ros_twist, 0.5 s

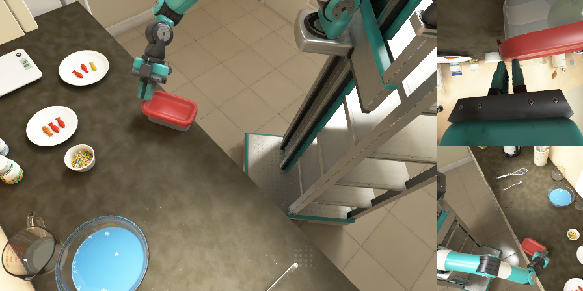R 786 174 1003, 18 74 -65, -97 24 0, 11. Camera 582 713 1696, -4 -49 -87, -99 -6 8

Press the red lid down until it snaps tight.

twist: {linear: {x: 0.000, y: 0.000, z: -0.007}, angular: {x: 0.00, y: 0.00, z: 0.00}}
gripper: {position: 0.021}
